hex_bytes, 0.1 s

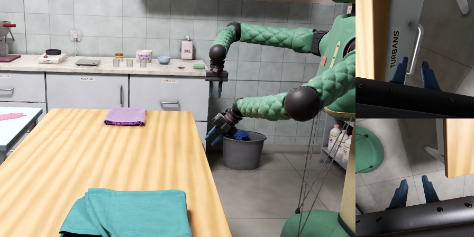R 205 469 2046, 0 100 0, -100 0 -6, 31. L 173 626 1802, -64 77 -3, 77 64 4, 30. Base. Camera 1375, 1 28 96, 100 -4 0

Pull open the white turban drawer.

800800800800800800B727FF80283D800800800BA4800800800
